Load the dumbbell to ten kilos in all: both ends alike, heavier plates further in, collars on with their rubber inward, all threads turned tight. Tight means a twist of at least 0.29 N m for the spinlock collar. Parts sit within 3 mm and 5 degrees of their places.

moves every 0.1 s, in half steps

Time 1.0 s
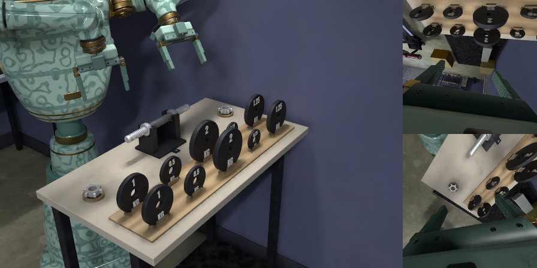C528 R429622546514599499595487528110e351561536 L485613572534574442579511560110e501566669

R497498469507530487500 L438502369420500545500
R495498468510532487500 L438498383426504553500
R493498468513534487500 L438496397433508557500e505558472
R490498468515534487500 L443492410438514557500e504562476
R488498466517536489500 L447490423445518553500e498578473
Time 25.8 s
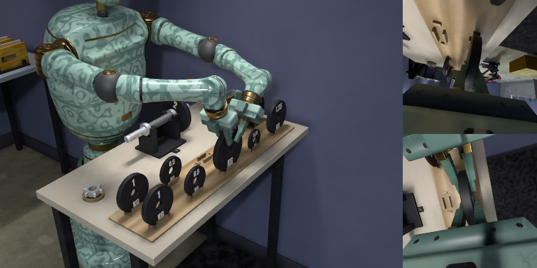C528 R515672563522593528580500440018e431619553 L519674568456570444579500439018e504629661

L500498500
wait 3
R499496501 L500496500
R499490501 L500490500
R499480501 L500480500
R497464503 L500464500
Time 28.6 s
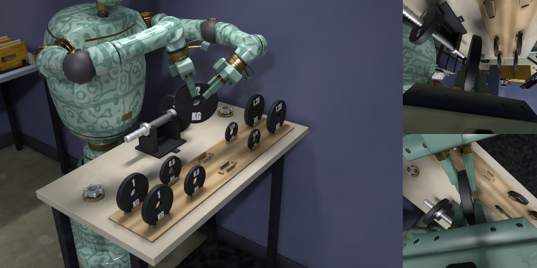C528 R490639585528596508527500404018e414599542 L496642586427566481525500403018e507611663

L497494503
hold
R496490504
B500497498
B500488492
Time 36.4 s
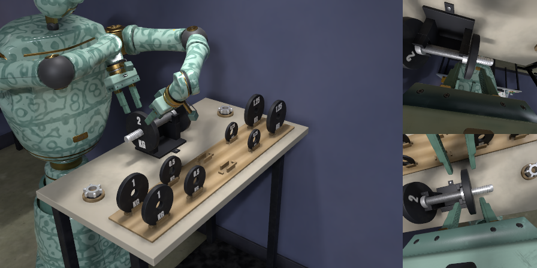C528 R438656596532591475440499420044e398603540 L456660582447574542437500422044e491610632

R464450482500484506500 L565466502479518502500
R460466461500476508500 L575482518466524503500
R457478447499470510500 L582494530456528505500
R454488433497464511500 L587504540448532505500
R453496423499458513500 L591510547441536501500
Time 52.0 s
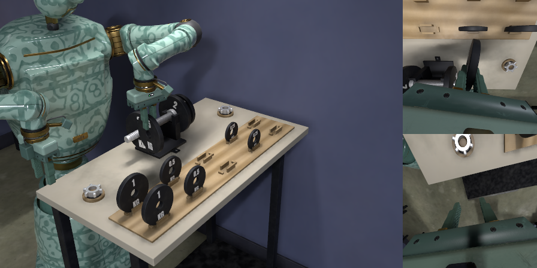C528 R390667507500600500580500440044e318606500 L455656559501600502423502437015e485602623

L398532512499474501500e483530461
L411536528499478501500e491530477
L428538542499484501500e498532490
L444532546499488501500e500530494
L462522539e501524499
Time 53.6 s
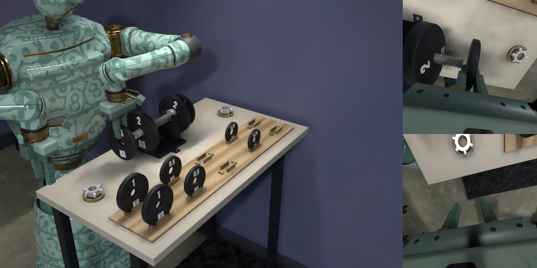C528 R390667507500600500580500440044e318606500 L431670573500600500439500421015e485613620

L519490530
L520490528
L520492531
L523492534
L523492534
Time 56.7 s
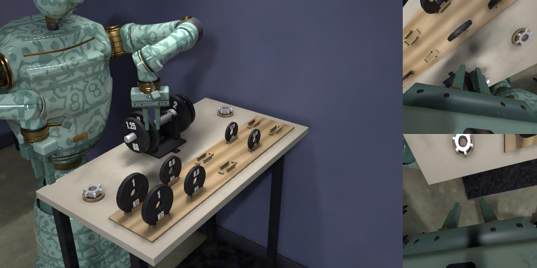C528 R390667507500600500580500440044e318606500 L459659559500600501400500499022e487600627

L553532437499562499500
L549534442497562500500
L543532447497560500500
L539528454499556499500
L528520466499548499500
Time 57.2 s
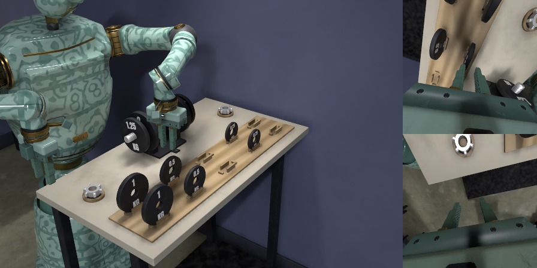C528 R390667507500600500580500440044e318606500 L470667545500600501414499551022e482604617

L517514477499534499500
L508508489499520499500
hold
L500500500
hold
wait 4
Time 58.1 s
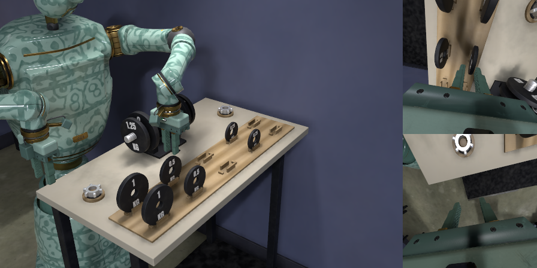C528 R390667507500600500580500440044e318606500 L472668542500600500421500561022e480605614

L494512509499500499515
L489528514
L490544513
L494552509
L497546503
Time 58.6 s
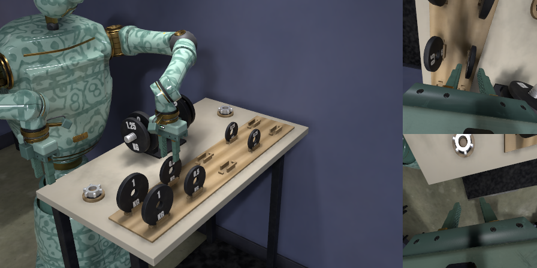C528 R390667507500600500580500440044e318606500 L471675544501600500421501561037e482610616

L499532501
L499514501
L499504501
hold
hold
L500498500499500501463
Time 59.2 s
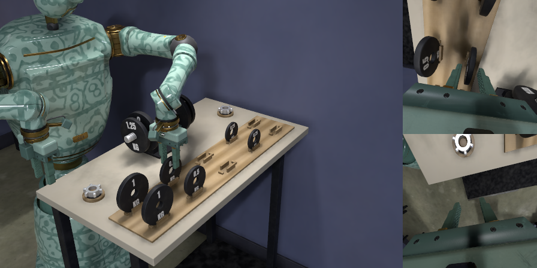C528 R390667507500600500580500440044e318606500 L470681544501600500421501561037e482612615

hold
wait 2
L499498501
L499490501
L499478501
L500460500
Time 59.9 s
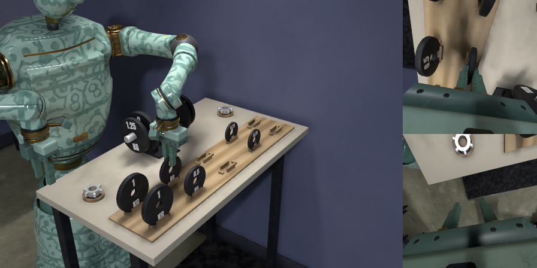C528 R390667507500600500580500440044e318606500 L471681544500600499421500561011e482611616

L496452501500496500500
L480452503500476497500
L463460506501452496500
L445470510501440496500
L434478513501440496500
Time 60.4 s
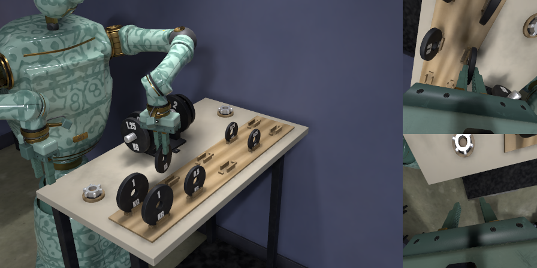C528 R390667507500600500580500440044e318606500 L464670546503600500407503536011e481605616

L424484520501440496500
L421488526500438497500
L417492533500438497500
L417496539503438497500
L423500547503438497500
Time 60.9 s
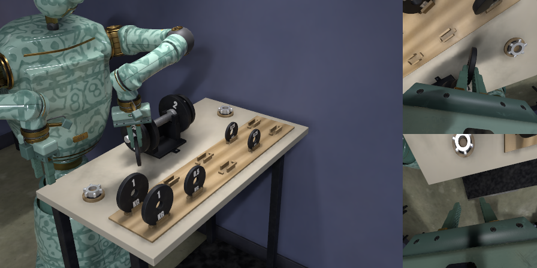C528 R390667507500600500580500440044e318606500 L443668553506600503402506480011e479605613

L433504554501438496500
L444506560501438496500
L455506560503438497500
L469504548503440497500
L483502534503446497500
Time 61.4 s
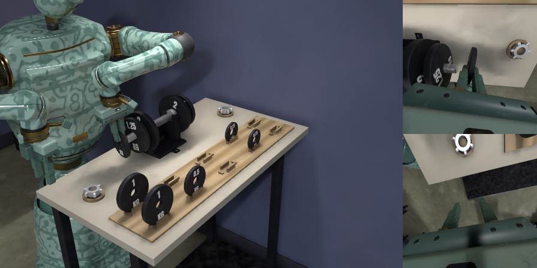C528 R390667507500600500580500440044e318606500 L430670567507600507428510431011e480609613

L492500517501466499500
hold
hold
hold
hold
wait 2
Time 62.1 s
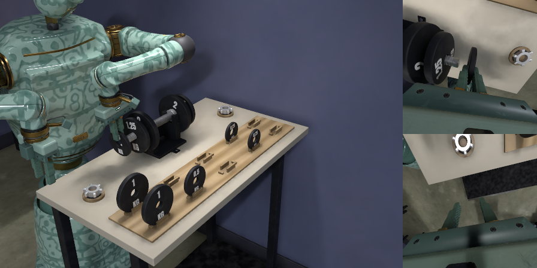C528 R390667507500600500580500440044e318606500 L429671569506599508439510421011e480611613

L509496514500502497500
L517498525
L519498530e517504525
L519496527
L517496525
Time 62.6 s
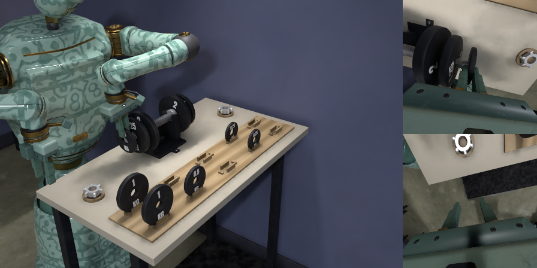C528 R390667507500600500580500440044e318606500 L433671575507599508438511422011e484611618

L517496525501500499500
L519496527
L517496525
L513496521
L510496518
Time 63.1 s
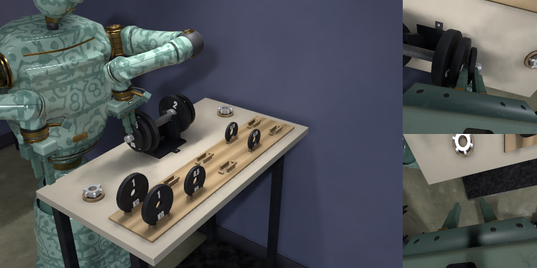C528 R390667507500600500580500440044e318606500 L437671581508599508438511422011e487611624

L507496510
hold
hold
hold
L500500503500500500510
L500500503500500500507
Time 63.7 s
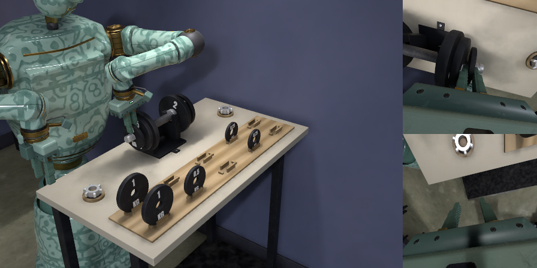C528 R390667507500600500580500440044e318606500 L438671582508599509439511422014e488611626

L500498503
hold
hold
hold
L499492501
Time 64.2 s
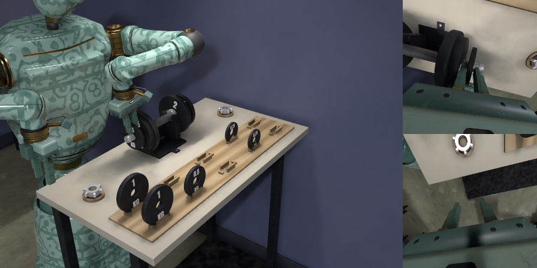C528 R390667507500600500580500440044e318606500 L438671582508599509439512422017e488611626

L499482501
L499468499
L497454497
L504452490499506501500
L518462479497518500500
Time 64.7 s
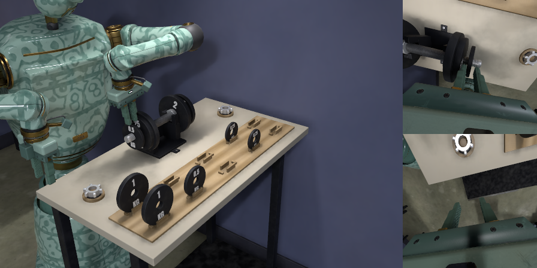C528 R390667507500600500580500440044e318606500 L439661580508599508436511424018e487605626

L535474464496532501500
L548484454494542503500
L558492447494548503500
L567500440493554504500
L573506434492558503500
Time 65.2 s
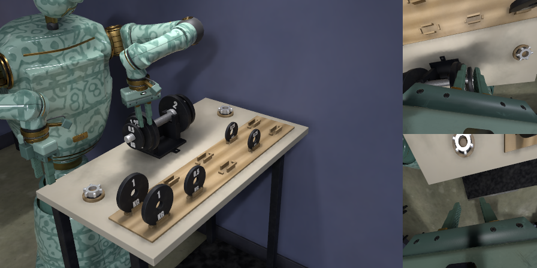C528 R390667507500600500580500440044e318606500 L453659566506600501410505457018e487601628

L577512433492560503500
L580514430492560503500
L581518429492560503500
L580520430492562503500
L580522433492562503500
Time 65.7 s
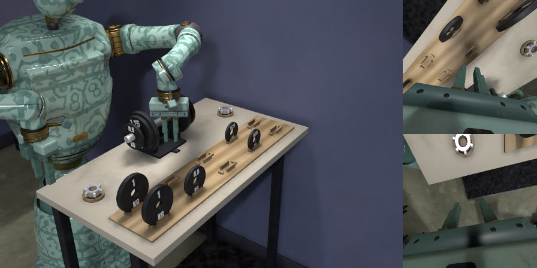C528 R390667507500600500580500440044e318606500 L472662549501600493400501506018e486604624

L574522436490558502500
L569520441490556502500
L559518449492552503500
L552516456493544501500
L539514466494534500500
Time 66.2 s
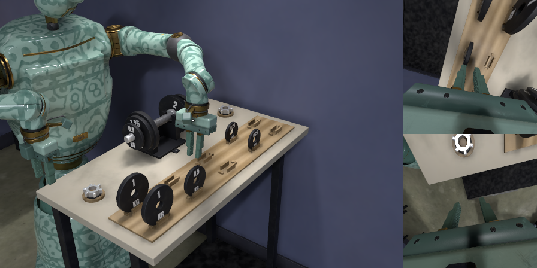C528 R390667507500600500580500440044e318606500 L490668533492599489416500554018e479610612

L524510479497522500500
L511506489497512500500
hold
hold
L500498500
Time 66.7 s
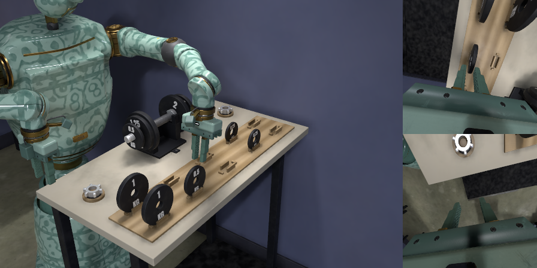C528 R390667507500600500580500440044e318606500 L492669531491599488421500561018e475612607

hold
hold
hold
hold
L492512503501502499519
L484528504
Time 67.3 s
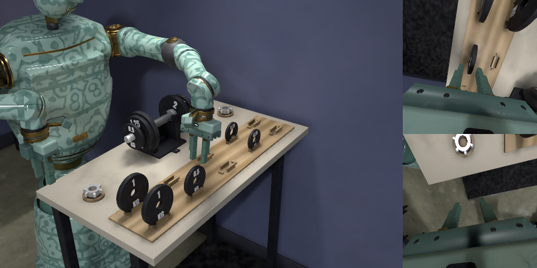C528 R390667507500600500580500440044e318606500 L491671531491599488421500562037e475612607

L484544502
L489550497
L493544496
L497530497
L497514500
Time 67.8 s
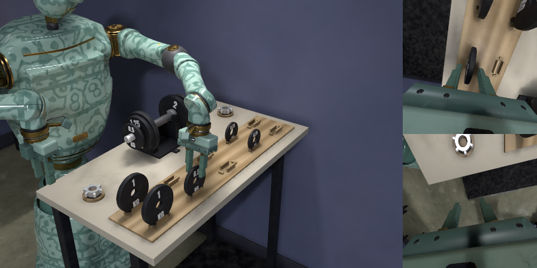C528 R390667507500600500580500440044e318606500 L489681530491599489421500562037e475618607

hold
hold
hold
L500498500500500500463
hold
hold
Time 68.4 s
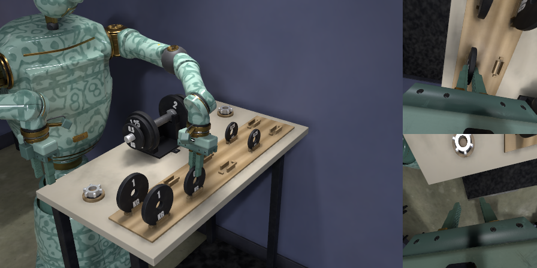C528 R390667507500600500580500440044e318606500 L489681530491599488421500562010e475619606

hold
L499494501
L499484501
L499470501
L499456501
L502448513500496500500
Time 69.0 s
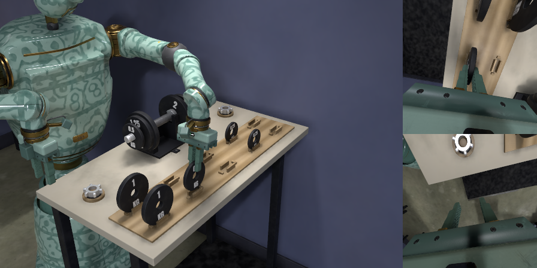C528 R390667507500600500580500440044e318606500 L489675530491599489421500561011e475616607

L506448531500490503500
L509456551500484503500
L513460569503478503500
L515464585503472503500
L516468597504466504500
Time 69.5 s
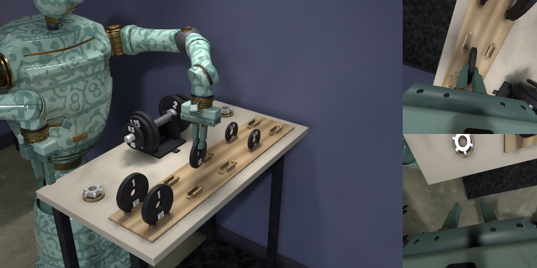C528 R390667507500600500580500440044e318606500 L493665547492599488411498545011e486608623

L517472609503462506500
L519476617503460506500
L518482624506458506500
L517488629506456506500
L515492633506452506500
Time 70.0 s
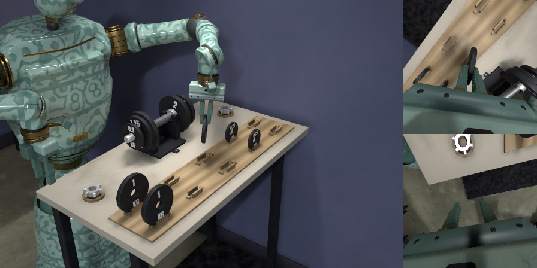C528 R390667507500600500580500440044e318606500 L498662575493599489401494513011e495605654

L514496634506452506500
L511500634506452506500
L505504631506452506500
L501508627506452506500
L494512623506452506500
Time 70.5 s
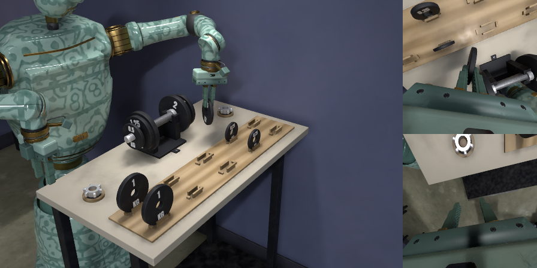C528 R390667507500600500580500440044e318606500 L501663609493599490405490469011e491610687

L487514616506454506500
L480516606504456504500
L470516594504458504500
L460516581506460506500
L457516567506464506500
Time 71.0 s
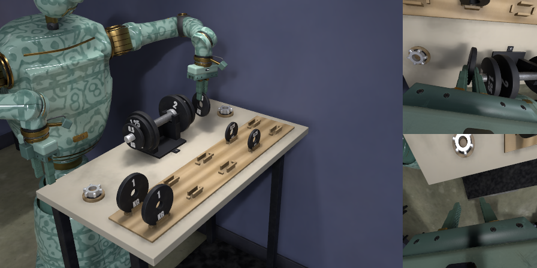C528 R390666507500600500580500440044e318606500 L494668638493599491428489432011e478617711

L457514550503470503500
L464510534503478503500
L473504521503486503500
L485502510501492501500
L493500504
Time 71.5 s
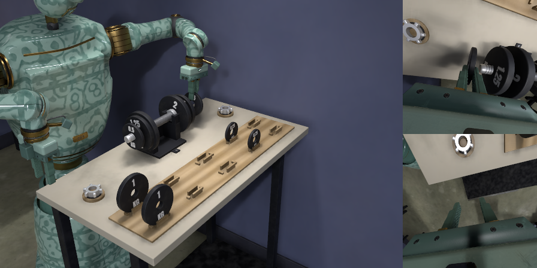C528 R390667507500600500580500440044e318606500 L487671644493599491439489421011e470620719

hold
hold
hold
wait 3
L489494489
L480494478
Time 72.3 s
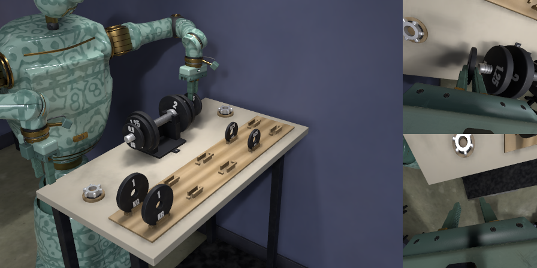C528 R390666507500600500580500440044e318606500 L486671643493599492439489421011e471620718

L477496475501502499500
L479496476
L481496476503500503500
L481496473504500507500
L481496473506500508500
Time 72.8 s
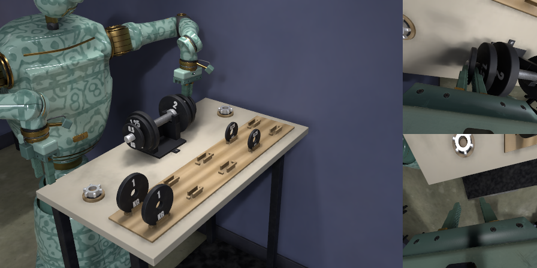C528 R390666507500600500580500440044e318606500 L481671636491599495439490422011e477618712

L483496475506500508500
L486496480504500507500
L487496485503500506500
L491496492
hold
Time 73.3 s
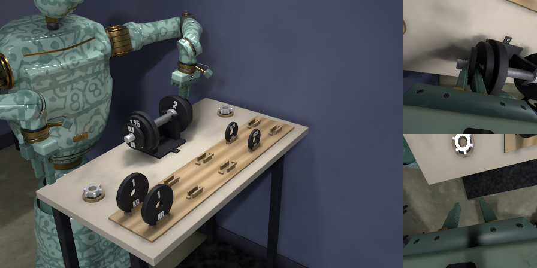C528 R390667507500600500580500440044e318606500 L478671632486599498439490421011e482616706

hold
L499498499500500500510
L499498499500500500507
hold
hold
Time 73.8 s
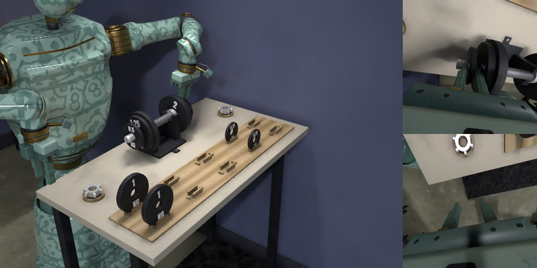C528 R390667507500600500580500440044e318606500 L478671632486599498439490421017e482616706

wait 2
L500496500
L500486500
L501476501
L504462501
L508452500500504500500
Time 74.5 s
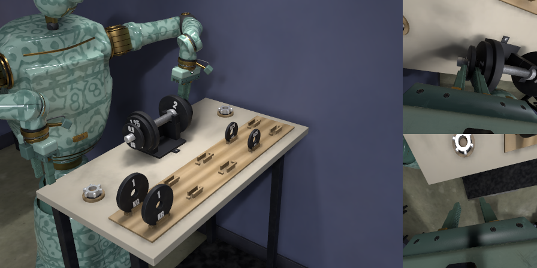C528 R390667507500600500580500440044e318606500 L479666632486599498440490421018e482616706

L524460493499526499500
L539476486497548497500
L554492477497560494500
L563504470496562493500e525482460
L570514463494560494500e526480453
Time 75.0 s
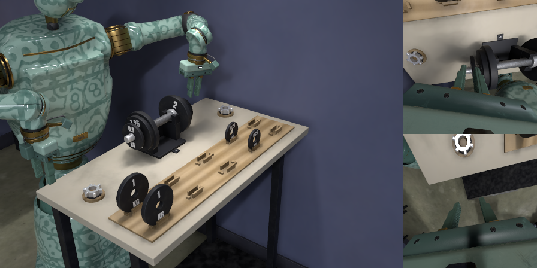C528 R390666507500600500580500440044e318606500 L490661627489599501413490452018e486613699

L576520460494560494500e525480449
L579526460496562493500e524486447
L580528458496562493500e522492443
L576532460496562493500
L570532463494560494500
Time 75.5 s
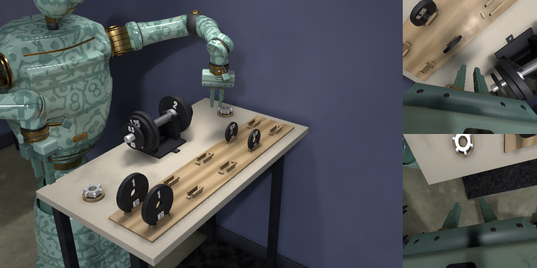C528 R390666507500600500580500440044e318606500 L508666617493600503400493500018e492609684

L562530466494560494500
L552524470494562492500
L537518480494560492500
L523510488496554493500
L510504496497532497500
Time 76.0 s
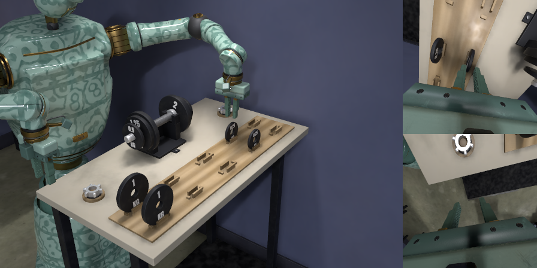C528 R390667507500600500580500440044e318606500 L522673609499600501415498553018e494610676

L503500500499512499500
L500500500
hold
hold
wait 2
L497512506499500499517
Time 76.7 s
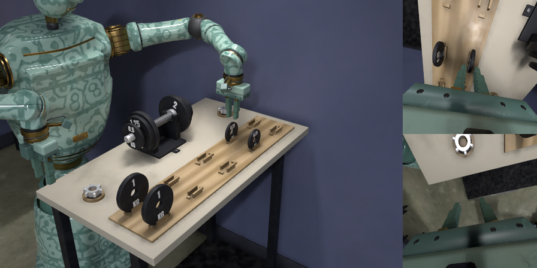C528 R390667507500600500580500440044e318606500 L523673609500600500421500561018e494610676

L494526509497502497500
L494536509
L496538504
L499532501
L500522500
